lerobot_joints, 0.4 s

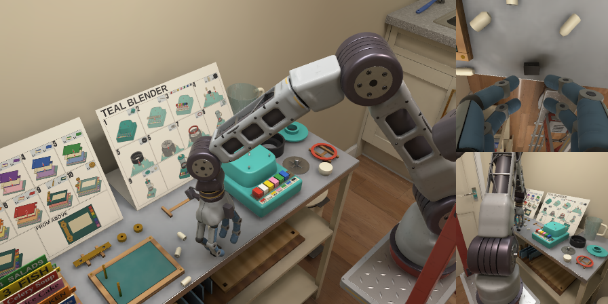R joints -46 32 101 8 56 122, 654 396 56, -19 -3 -98, 15 -99 0, 33, tips 18 -24 146, 18 25 147, -18 24 147, -18 -25 147. Torso joints 314. Base. Camera 139 881 924, 56 -54 -63, -68 -73 2
{"j1.pos": -45.9, "j2.pos": 32.5, "j3.pos": 100.9, "j4.pos": 7.9, "j5.pos": 55.9, "j6.pos": 122.3, "grip.pos": 26, "thumb_x.pos": 18.4, "thumb_y.pos": -24.4, "thumb_z.pos": 146.4, "index_x.pos": 18.4, "index_y.pos": 24.8, "index_z.pos": 146.6, "middle_x.pos": -18.4, "middle_y.pos": 24.1, "middle_z.pos": 146.7, "ring_x.pos": -18.4, "ring_y.pos": -24.6, "ring_z.pos": 146.6, "t1.pos": 314.1, "forward.pos": 0.0, "left.pos": 0.0, "turn_left.pos": 0.0}

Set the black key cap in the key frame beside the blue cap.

{"j1.pos": -45.9, "j2.pos": 34.5, "j3.pos": 101.8, "j4.pos": 8.3, "j5.pos": 53.0, "j6.pos": 122.3, "grip.pos": 26, "thumb_x.pos": 18.4, "thumb_y.pos": -24.4, "thumb_z.pos": 146.4, "index_x.pos": 18.4, "index_y.pos": 24.7, "index_z.pos": 146.7, "middle_x.pos": -18.4, "middle_y.pos": 23.7, "middle_z.pos": 146.4, "ring_x.pos": -18.4, "ring_y.pos": -24.5, "ring_z.pos": 146.5, "t1.pos": 314.1, "forward.pos": 0.1, "left.pos": 0.0, "turn_left.pos": 0.0}
